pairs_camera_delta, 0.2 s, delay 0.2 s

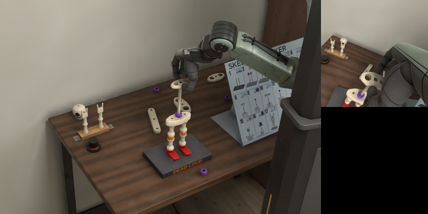R 64 -67 1647, -19 84 51, -37 -54 75, 19, tips 22 29 129, 23 82 130, 8 53 80, -13 50 70. Base. Camera 1216, 3 -80 -60

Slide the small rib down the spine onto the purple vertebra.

position x=-1 y=+6 z=+4 grip=-4 thumb thumb_x=+0 thumb_y=+2 thumb_z=-1 index index_x=+0 index_y=-3 index_z=-1 middle middle_x=+0 middle_y=+0 middle_z=+1 ring ring_x=+0 ring_y=+0 ring_z=+0 | base forward=+0 left=+0 turn_left=+0.0
